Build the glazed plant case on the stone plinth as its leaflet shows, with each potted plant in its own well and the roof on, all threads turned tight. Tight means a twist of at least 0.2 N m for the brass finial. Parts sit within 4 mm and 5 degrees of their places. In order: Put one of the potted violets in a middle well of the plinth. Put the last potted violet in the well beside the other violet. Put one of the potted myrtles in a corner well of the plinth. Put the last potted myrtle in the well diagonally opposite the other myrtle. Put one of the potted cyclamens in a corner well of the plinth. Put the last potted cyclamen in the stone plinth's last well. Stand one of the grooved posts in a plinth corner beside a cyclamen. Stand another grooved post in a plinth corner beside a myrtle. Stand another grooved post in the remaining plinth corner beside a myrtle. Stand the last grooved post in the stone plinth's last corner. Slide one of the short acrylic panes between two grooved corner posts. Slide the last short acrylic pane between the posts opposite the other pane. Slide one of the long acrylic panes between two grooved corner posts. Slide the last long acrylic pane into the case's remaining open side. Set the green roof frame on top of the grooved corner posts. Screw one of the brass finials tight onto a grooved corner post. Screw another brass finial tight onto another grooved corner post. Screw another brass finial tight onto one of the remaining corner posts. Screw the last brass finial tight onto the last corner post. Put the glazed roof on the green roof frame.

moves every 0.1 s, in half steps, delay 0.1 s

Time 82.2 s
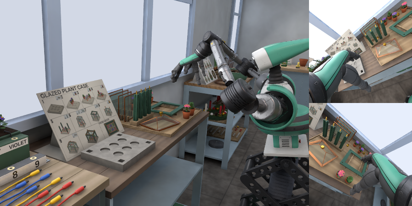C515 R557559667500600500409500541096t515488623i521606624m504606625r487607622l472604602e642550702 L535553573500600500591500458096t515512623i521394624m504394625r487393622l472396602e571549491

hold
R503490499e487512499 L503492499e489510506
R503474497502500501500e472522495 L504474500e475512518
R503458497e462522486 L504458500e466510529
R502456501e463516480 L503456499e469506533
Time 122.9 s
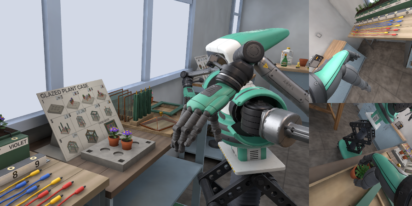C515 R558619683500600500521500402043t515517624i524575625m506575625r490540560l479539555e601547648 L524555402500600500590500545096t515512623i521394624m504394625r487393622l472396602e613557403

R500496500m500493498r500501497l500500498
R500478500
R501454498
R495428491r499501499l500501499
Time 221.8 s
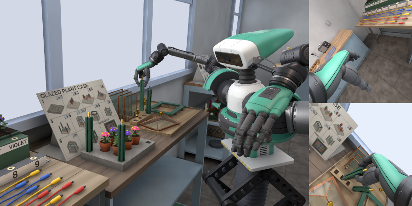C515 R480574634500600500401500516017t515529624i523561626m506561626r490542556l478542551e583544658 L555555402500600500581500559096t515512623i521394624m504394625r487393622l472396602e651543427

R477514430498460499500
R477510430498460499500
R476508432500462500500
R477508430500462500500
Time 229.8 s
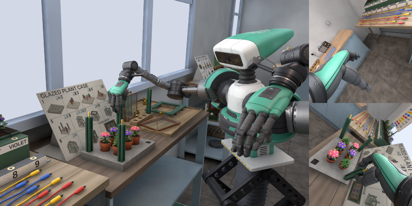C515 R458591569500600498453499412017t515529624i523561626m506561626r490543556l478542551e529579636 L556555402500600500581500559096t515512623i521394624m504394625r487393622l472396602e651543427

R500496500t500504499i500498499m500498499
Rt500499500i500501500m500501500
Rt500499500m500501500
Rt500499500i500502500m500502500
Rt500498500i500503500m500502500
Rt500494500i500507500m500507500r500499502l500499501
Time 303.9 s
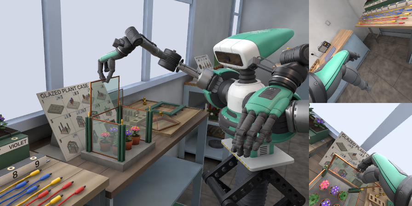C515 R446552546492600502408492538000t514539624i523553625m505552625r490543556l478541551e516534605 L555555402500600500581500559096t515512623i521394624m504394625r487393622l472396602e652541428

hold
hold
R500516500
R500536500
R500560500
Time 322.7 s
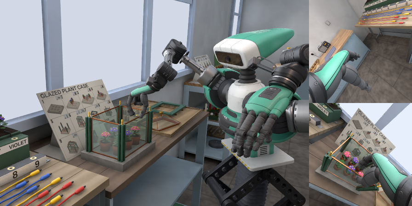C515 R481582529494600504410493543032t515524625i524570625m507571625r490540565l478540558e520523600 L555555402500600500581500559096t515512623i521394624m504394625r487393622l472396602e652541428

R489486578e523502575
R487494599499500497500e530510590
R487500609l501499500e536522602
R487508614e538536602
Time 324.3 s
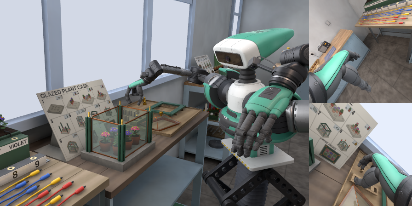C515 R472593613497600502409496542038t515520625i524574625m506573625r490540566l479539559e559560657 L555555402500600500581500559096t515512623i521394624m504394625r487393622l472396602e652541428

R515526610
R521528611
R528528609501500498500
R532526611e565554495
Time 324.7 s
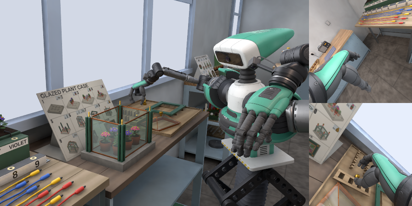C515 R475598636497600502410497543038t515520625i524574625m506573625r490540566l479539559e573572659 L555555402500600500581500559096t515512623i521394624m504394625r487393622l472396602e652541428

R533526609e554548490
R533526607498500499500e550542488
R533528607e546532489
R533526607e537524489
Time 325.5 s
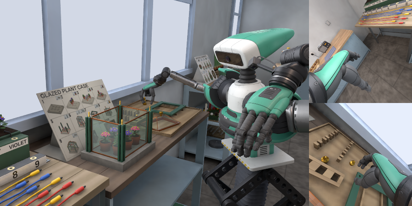C515 R489609679499600501409499542038t515520625i524574625m506573625r490540566l479539559e591586655 L556555402500600500581500559096t515512623i521394624m504394625r487393622l472396602e652541428

R533526607e505504498
R532524604e497498501
R531522597e490498502
R526520582500500500500
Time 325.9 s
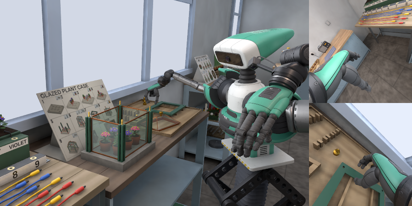C515 R496614701500600501409499542038t515520625i524574625m506573625r490540566l479539559e592587655 L556555402500600500581500559096t515512623i521394624m504394625r487393622l472396602e652541428

R520516560
R511508537
hold
hold
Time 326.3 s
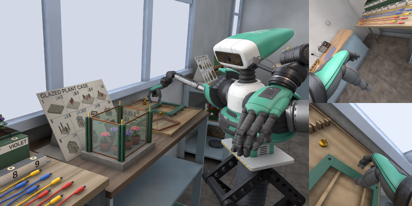C515 R499617712500600500409499542038t515520625i524574625m506573625r490540566l479539559e590586656 L555555402500600500581500559096t515512623i521394624m504394625r487393622l472396602e652541428

hold
R500500500
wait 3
R500500500
R503504499502502501500
R505510498
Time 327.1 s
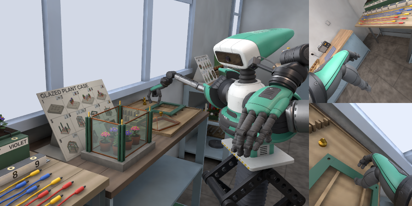C515 R499617712500600501409499542038t515520625i524574625m506573625r490540566l479539559e590586656 L556555402500600500581500559096t515512623i521394624m504394625r487393622l472396602e652541428

R507512499502502501500
R505510498502500501500
R505512498504500502500
R503512499
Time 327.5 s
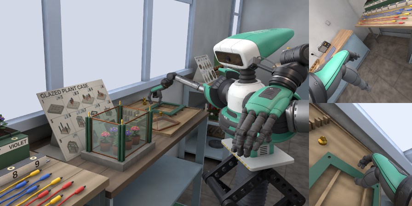C515 R500619711499600502410498543038t515520625i524574625m506573625r490540566l479539559e592587655 L556555402500600500581500559096t515512623i521394624m504394625r487393622l472396602e652541428

R502512501
R500510500
R500512500
hold
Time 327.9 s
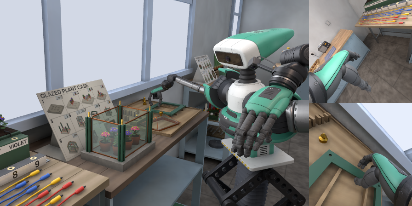C515 R500621711499600504410497543038t515520625i524574625m506573625r490540566l479539559e593588654 L556555402500600500581500559096t515512623i521394624m504394625r487393622l472396602e652541428

hold
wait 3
Rt500504500i500498500m500497500
Rt500506500i500496500m500496500
Rm500496500
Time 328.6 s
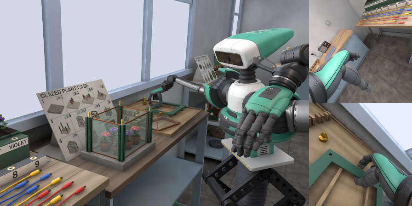C515 R500622711499600504410497543037t515521625i524573625m506573625r490540566l479539559e593588654 L555555402500600500581500559096t515512623i521394624m504394625r487393622l472396602e652541428

Rt500500499i500496500m500496500
Ri500496500m500496500
Rt500498500i500496500m500495500
Ri500496500m500501500
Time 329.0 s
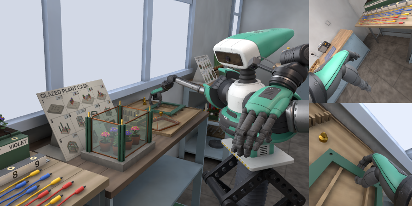C515 R500622711498600504410497543029t515524624i524568625m506568625r490540566l479539559e593588654 L556555402500600500581500559096t515512623i521394624m504394625r487393622l472396602e652541428

Ri500496500
Rt500502500i499500500m500499500
Rt502518496i499493498m499490497r500500499l500501499
Rt503533489i498485495m499483494r500500497l500500497
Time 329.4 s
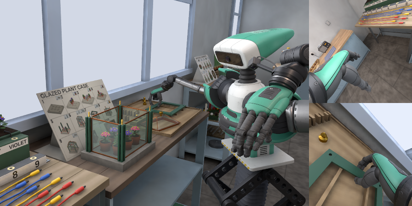C515 R500622711498600504410497543029t515522624i524565625m506568625r490540566l479539559e593588654 L556555402500600500581500559096t515512623i521394624m504394625r487393622l472396602e652541428

Rt505540482i497480492m499481491l501500497
Rt504539483r500500497l501501497
Rt504539483i497479492m499479491r500500497
Rl500500498
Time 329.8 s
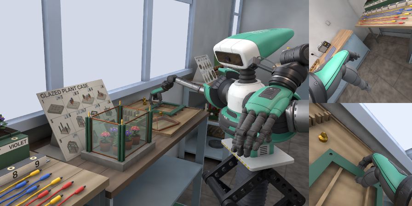C515 R500622711499600504410497543024t515526624i523565625m506565625r490540563l479539556e593588654 L555555402500600500581500559096t515512623i521394624m504394625r487393622l472396602e652541428

Rr500500497l500500498
hold
Rr500501497l500501498
R502486501
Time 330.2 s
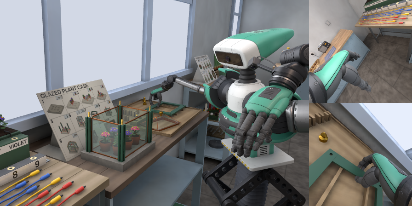C515 R500622711499600504410497543024t514526624i523565625m506564625r490540559l479540553e593588654 L555555402500600500581500559096t515512623i521394624m504394625r487393622l472396602e652541428

R502468501
R498442495500502500500r500501499l500501499e491490505
R496424490e489486506
R488418471e491484507
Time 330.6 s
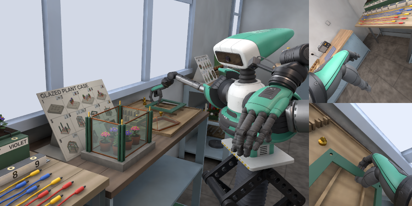C515 R500615711498600504410497544024t515525624i522564625m505564625r490541557l478541552e592587655 L556555402500600500581500559096t515512623i521394624m504394625r487393622l472396602e652541428

R484428450t504540482m500481491r499501499e495484507
R476438427e494492504
R471442414e494490504
R466444404e487488505
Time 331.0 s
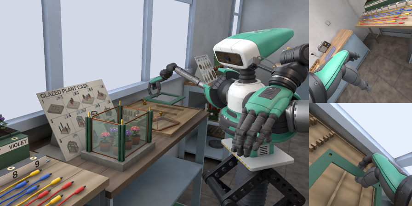C515 R497601700498600504410497544024t515525624i523564625m507564625r490542556l478542551e591585656 L555555402500600500581500559096t515512623i521394624m504394625r487393622l472396602e652541428

R465446401e480486507
R466448399
R466452399497500497500
R466456399
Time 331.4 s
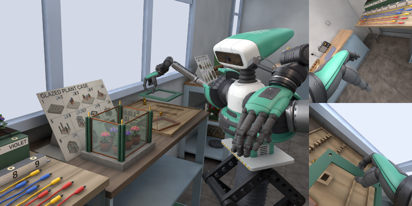C515 R490591680498600504410497544024t515525624i523564625m507564625r489542556l478542551e588582657 L555555402500600500581500559096t515512623i521394624m504394625r487393622l472396602e652541428

R465458397
R465460397e454472507
R465460397i498481493m498480490r500501499
R465462397
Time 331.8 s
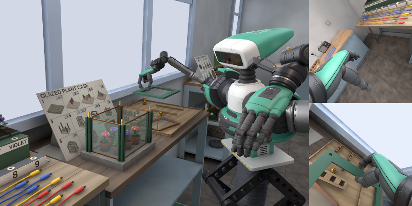C515 R483583659499600503410498544024t515525624i523564625m507564625r489542556l478542551e581576659 L556555402500600500581500559096t515512623i521394624m504394625r487393622l472396602e652541428

R466464395498500499500
R466464395
R466462395
R465462397
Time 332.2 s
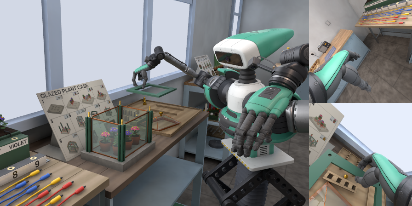C515 R476576638499600503410498544024t515525624i523564625m508564625r490543556l478542551e570567659 L555555402500600500581500559096t515512623i521394624m504394625r487393622l472396602e652541428

R463462396
R463464396498502499500
R466466395e428434464
R466468395498500499500e433436459
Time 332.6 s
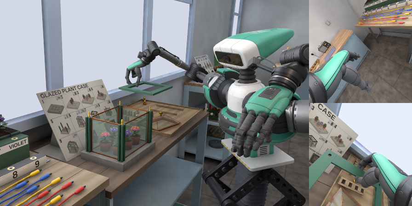C515 R469569617500600502411499545024t515525624i523564625m508564625r490543556l478542551e556555655 L555555402500600500581500559096t515512623i521394624m504394625r487393622l472396602e652541428

R466470395e434436451
R465478392e434444444
R463480391e434446436
R463488391e436454430
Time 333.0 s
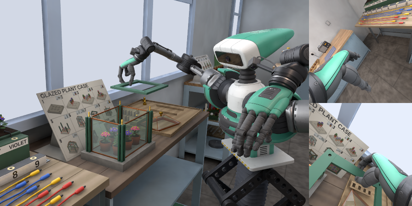C515 R462564596500600502411499545024t515525624i523563625m508564625r490543556l478542551e542543646 L555555402500600500581500559096t515512623i521394624m504394625r487393622l472396602e652541428

R463490391498500499500e440458425
R465494392e442466420
R466494390e447470415
R466498390e450474408
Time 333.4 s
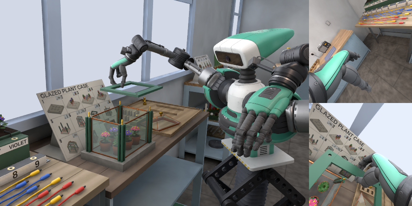C515 R454562574501600502411500545024t515525624i523563625m508564625r490543556l478542551e529534631 L555555402500600500581500559096t515512623i521394624m504394625r487393622l472396602e652541428

R463498391
R467500402t505541482i498482494
R474506418498502499500
R482518440
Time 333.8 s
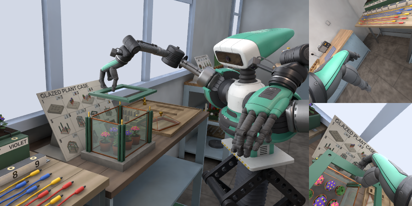C515 R447563553501600502411500545024t515525624i524563625m508564625r490543556l478542551e520530612 L555555402500600500581500559096t515512623i521394624m504394625r487393622l472396602e652541428

R489538465
R495546485
R499544497e496512505
R499528502e500506506
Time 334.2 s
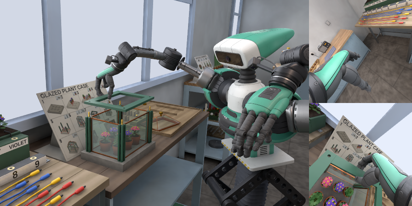C515 R445570546501600501411500546023t515525624i525563625m508564625r490543556l478542551e516532604 L555555402500600500581500559096t515512623i521394624m504394625r487393622l472396602e652541428

R502514501e500502504
Rt506541481i496483493m497479489
hold
R500498500
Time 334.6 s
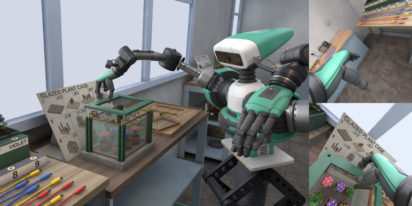C515 R445573546501600501411500546023t515525624i524563625m510564625r490543556l478542551e516533605 L555555402500600500581500559096t515512623i521394624m504394625r487393622l472396602e652541428

hold
hold
hold
R502502501500502500500
R502506501
